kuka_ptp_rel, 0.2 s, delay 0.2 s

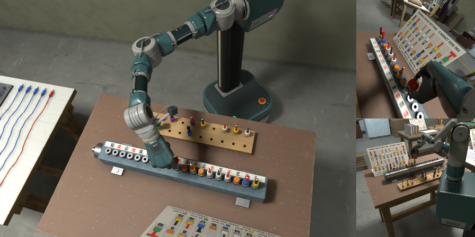R joints 85 93 -71 69 102 -69 -12, 450 -632 958, 2 17 -98, 98 -18 -1, 17, tips 17 23 124, 15 66 125, 7 45 63, -10 43 56, -22 41 51. Torso joints 576. Base. Camera 808 -673 1874, -47 13 -87, 49 86 -13

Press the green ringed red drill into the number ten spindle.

PTP_REL {A1 0.04, A2 -0.10, A3 0.06, A4 0.02, A5 -0.12, A6 -0.08, A7 0.14}
GRIP(21.3)
SET_thumb({thumb_x 0.2, thumb_y -2.1, thumb_z 0.2})
SET_index({index_x -0.2, index_y 2.6, index_z 0.4})
